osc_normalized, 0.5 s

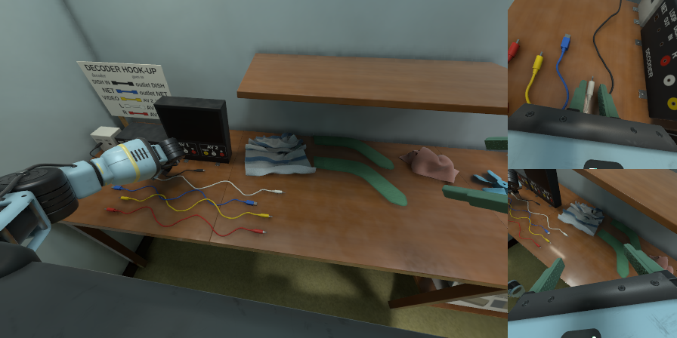R 407 -308 365, 69 40 -60, 68 -65 34, 110. L 570 504 32, 3 72 -69, 100 -4 0, 23. Base. Head 9 47. Camera 167 12 564, 68 10 -73, 15 -99 0

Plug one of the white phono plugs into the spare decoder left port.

[0.000, 0.000, 0.000, 0.000, 0.000, 0.000, -1.00, -0.005, 0.015, -0.067, 0.000, -0.001, -0.012, 0.59, 0.000, 0.000, 0.000, 0.000, 0.000]
